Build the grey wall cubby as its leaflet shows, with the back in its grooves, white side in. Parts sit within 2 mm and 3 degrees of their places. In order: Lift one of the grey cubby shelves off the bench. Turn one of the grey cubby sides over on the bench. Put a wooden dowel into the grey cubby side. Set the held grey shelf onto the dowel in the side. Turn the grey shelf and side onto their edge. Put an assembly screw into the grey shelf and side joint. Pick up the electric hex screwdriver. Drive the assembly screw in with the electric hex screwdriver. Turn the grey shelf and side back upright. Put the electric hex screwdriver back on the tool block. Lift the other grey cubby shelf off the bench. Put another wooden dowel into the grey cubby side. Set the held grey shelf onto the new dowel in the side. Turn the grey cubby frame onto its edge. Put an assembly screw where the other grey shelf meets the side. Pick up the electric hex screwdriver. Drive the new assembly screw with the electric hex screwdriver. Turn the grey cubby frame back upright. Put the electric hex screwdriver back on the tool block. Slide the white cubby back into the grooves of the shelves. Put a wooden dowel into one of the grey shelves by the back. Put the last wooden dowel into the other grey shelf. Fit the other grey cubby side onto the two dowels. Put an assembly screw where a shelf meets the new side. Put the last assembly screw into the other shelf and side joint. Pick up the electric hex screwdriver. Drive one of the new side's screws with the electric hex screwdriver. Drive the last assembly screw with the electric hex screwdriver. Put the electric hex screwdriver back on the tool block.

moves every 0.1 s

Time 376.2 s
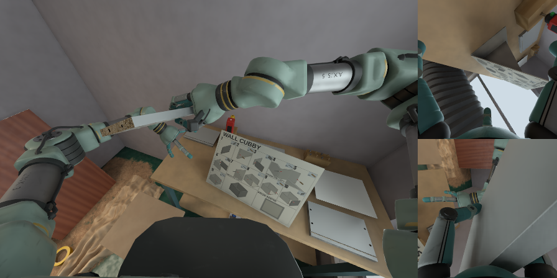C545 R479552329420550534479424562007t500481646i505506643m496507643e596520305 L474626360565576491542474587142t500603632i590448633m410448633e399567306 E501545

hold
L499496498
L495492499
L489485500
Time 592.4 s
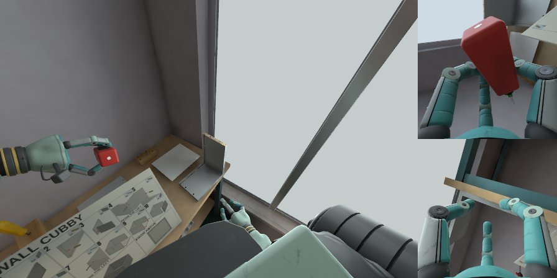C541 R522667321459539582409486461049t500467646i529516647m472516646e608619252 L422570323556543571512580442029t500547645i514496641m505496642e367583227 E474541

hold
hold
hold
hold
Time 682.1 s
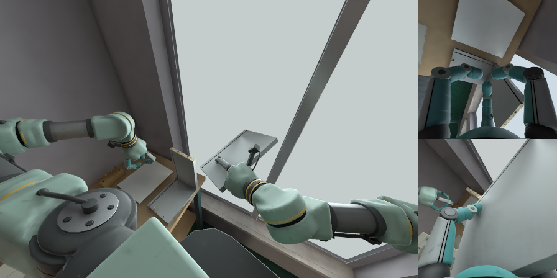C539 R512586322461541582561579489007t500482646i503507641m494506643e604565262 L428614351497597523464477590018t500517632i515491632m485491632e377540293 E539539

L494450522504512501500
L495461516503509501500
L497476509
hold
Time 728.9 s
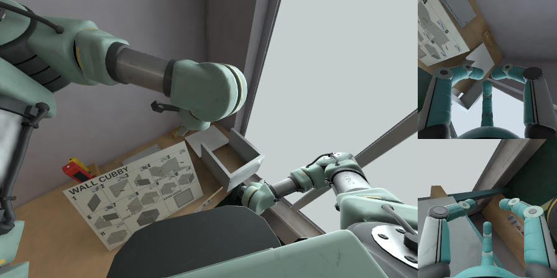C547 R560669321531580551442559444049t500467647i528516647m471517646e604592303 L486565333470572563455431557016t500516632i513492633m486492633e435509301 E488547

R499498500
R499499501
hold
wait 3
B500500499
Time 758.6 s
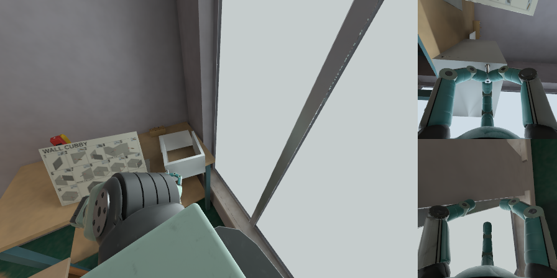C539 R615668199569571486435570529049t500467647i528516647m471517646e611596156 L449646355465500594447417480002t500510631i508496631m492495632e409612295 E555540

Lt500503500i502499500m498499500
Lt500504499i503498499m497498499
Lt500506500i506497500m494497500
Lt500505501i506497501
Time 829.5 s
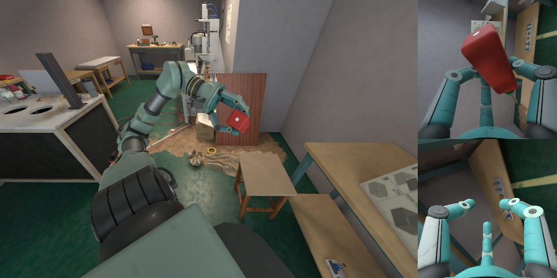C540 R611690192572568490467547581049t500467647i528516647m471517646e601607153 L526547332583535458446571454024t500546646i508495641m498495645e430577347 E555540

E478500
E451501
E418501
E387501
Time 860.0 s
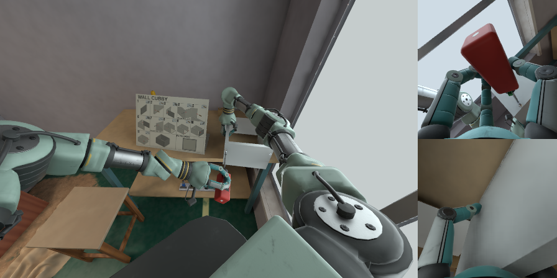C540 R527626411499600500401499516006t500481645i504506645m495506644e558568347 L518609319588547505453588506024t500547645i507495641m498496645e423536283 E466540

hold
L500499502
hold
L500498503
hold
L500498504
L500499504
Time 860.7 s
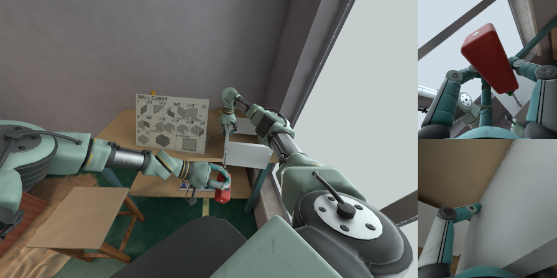C540 R527626411499600500401499516006t500481645i504506645m495506644e558568347 L518609319588547505453588505024t500547645i507495641m498496645e423536283 E466540

hold
L500499504
hold
hold
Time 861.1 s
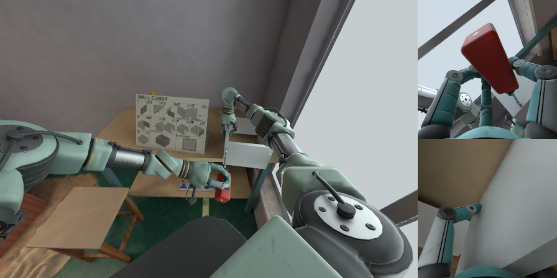C540 R527626411499600500401499516006t500481645i504506645m495506644e558568347 L518609319588547505453588505024t500547645i507495641m498496645e423536283 E466540

hold
hold
hold
hold
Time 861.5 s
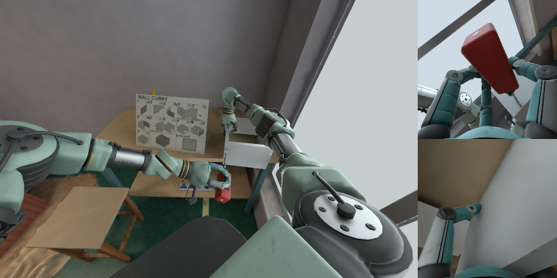C540 R527626411499600500401499516006t500481645i504506645m495506644e558568347 L518609319588547505453588505024t500547645i507495641m498496645e423536283 E466540

hold
hold
hold
hold
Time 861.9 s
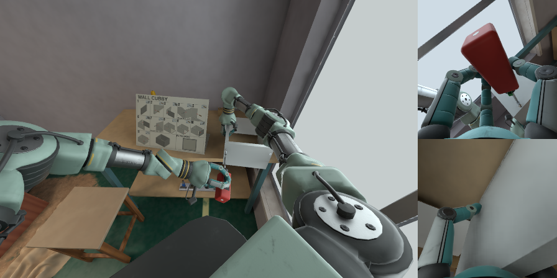C540 R527626411499600500401499516006t500481645i504506645m495506644e558568347 L518609319588547505453588505024t500547645i507495641m498496645e423537283 E466540

hold
hold
hold
hold
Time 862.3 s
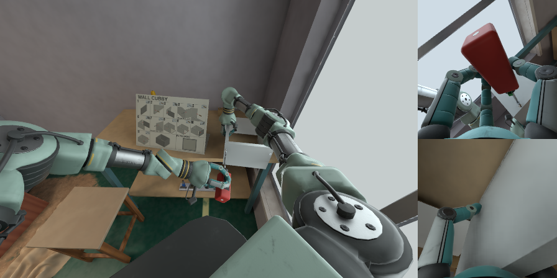C540 R527626411499600500401499516006t500481645i504506645m495506644e558568347 L518609320588547505453588505024t500547645i507495641m498496645e423537283 E466540

hold
hold
hold
hold
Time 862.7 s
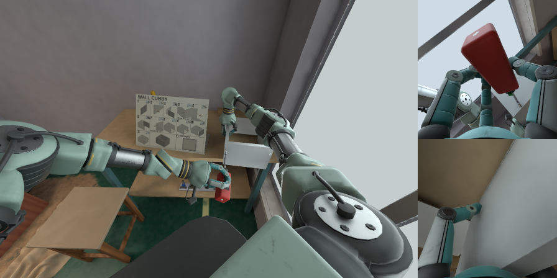C540 R527626411499600500401499516006t500481645i504506645m495506644e558568347 L518609320588547505453588505024t500547645i507495641m498496645e423537283 E466540

hold
hold
hold
hold
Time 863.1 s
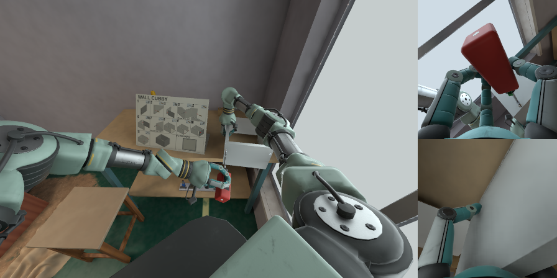C540 R527626411499600500401499516006t500481645i504506645m495506644e558568347 L518609320588547505453588505024t500547645i507495641m498496645e423537283 E466540

hold
hold
hold
hold
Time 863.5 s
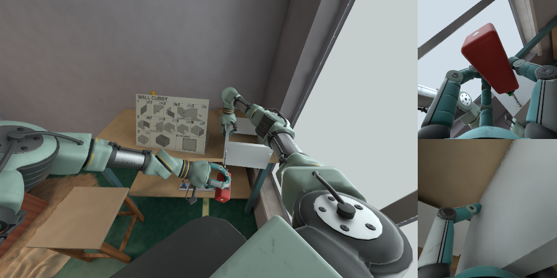C540 R527626411499600500401499516006t500481645i504506645m495506644e558568347 L518609320588547505453588505024t500547645i507495641m498496645e423537283 E466540

hold
hold
hold
L500499502
hold
L500499503
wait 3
L499498504
hold
hold
Lt500448475
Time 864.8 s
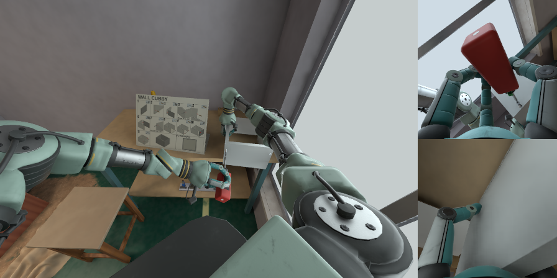C540 R527626411499600500401499516006t500481645i504506645m495506644e558568348 L518609320588547505453588505024t500547645i507495641m498496645e424536283 E466540

L500499505
R500513497
hold
hold
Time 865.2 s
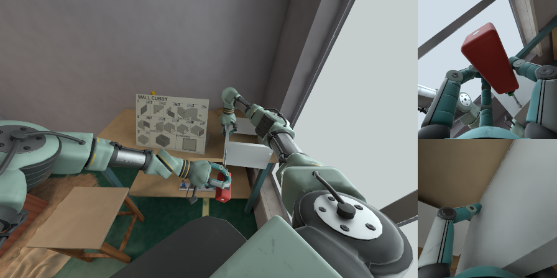C540 R527626411499600500401499516006t500481645i504506645m495506644e558568348 L518609320588546505453588505024t500547645i507495641m498496645e424537284 E466540

L499498505
hold
L499498506
hold
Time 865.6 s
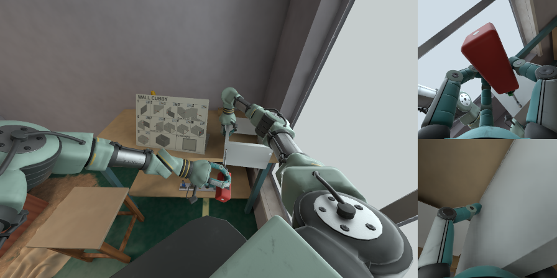C540 R527626411499600500401499516006t500481645i504506645m495506644e558568348 L518609320588546505453588505024t500547645i507495641m498496645e424537284 E466540

hold
L499499506
hold
L499499506
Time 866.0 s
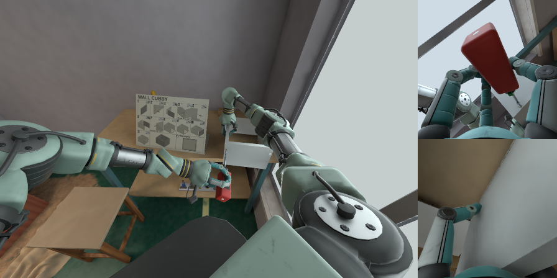C540 R527626411499600500401499516006t500481645i504506645m495506644e558568348 L518609321589546504454588505024t500547645i507495641m498496645e425537284 E466540

hold
hold
L499499506
hold
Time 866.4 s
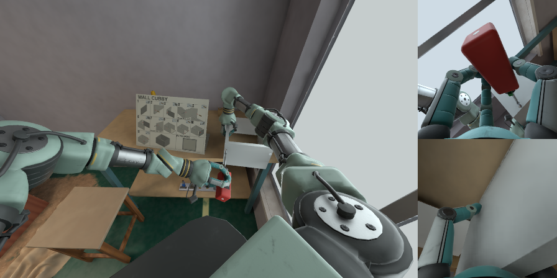C540 R527626411499600500401499516006t500481645i504506645m495506644e558568348 L518609321589546504454589505024t500547645i507496641m498496645e425537284 E466540

L499499506
hold
L499498506
hold
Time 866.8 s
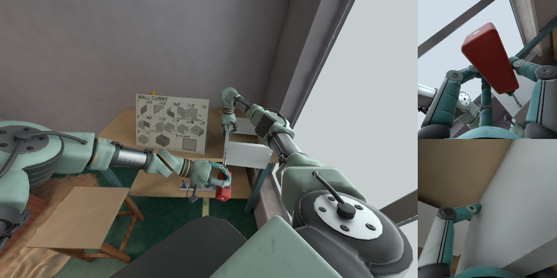C540 R527626411499600500401499516006t500481645i504506645m495506644e558568348 L518609321589546504454589505024t500547645i507496641m498496645e425537284 E466540

L499498506
L499499506
L499499507
hold
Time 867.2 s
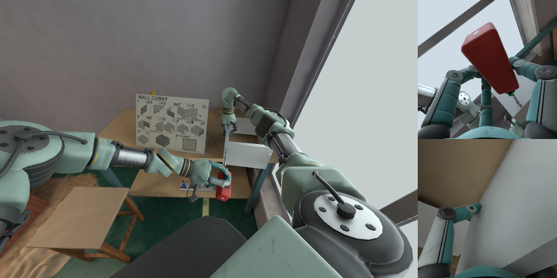C540 R527626411499600500401499516006t500481645i504506645m495506644e558568348 L519609321589546504454589504024t500547645i507496641m498496645e425537284 E466540

hold
hold
hold
L499499507
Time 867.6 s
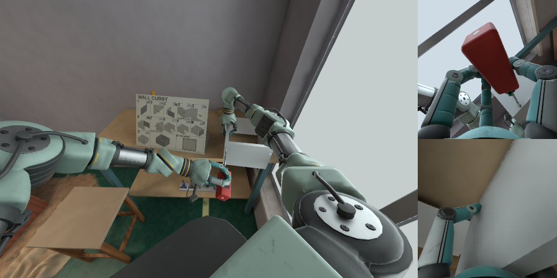C540 R527626411499600500401499516006t500481645i504506645m495506644e558568348 L519609322589546504454589504024t500547645i507496641m498496645e425537284 E466540

hold
hold
hold
Le500500500
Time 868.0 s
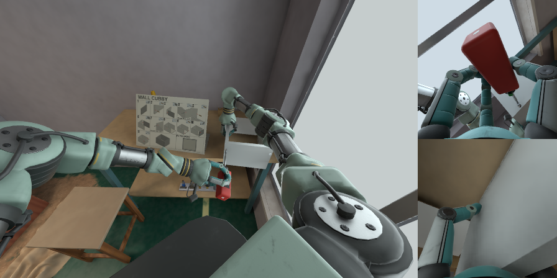C540 R527626411499600500401499516006t500481645i504506645m495506644e558568348 L519609322589546504454589504024t500547645i507496641m499496645e425537284 E466540

L499498506
L499498506
L499498507e499502500
hold
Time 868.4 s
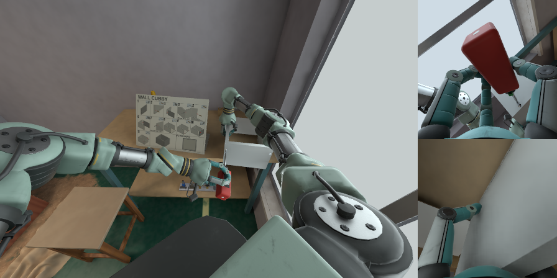C540 R527626411499600500401499516006t500481645i504506645m495506644e558568348 L519609322589546504454589505024t500547645i507496641m498496645e425538284 E466540

Lt500448477m539526443
Lm535526453
Lm539526443
L499499506
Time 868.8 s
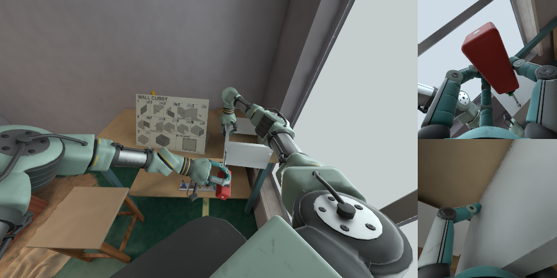C540 R527626411499600500401499516006t500481645i504506645m495506644e558568348 L519609323589546504454589504024t500547645i507496641m499496644e424539284 E466540

L499499506
L499499506
L499498506
L499498506
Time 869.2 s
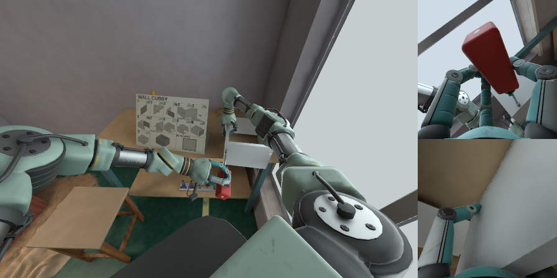C540 R527626411499600500401499516006t500481645i504506645m495506644e558568348 L519609323589546504454589504024t500547645i508496641m499496644e424539284 E466540

L499498506
hold
R500513497 L499498506
hold
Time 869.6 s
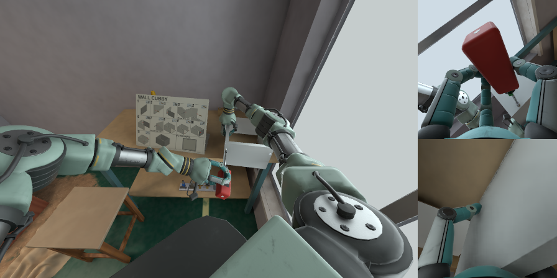C540 R527626411499600500401499516006t500481645i504506645m495506644e558568348 L519609323589545504454589504024t500547645i508496641m499496644e424539284 E466540

L499498506
hold
L499498506
hold
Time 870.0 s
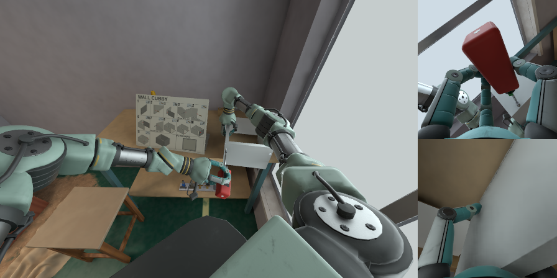C540 R527626411499600500401499516006t500481645i504506645m495506644e558568348 L519609323589545504454589504024t500547645i508496641m499496644e424539284 E466540

L499499506
L499499506m538526444
hold
L499498506
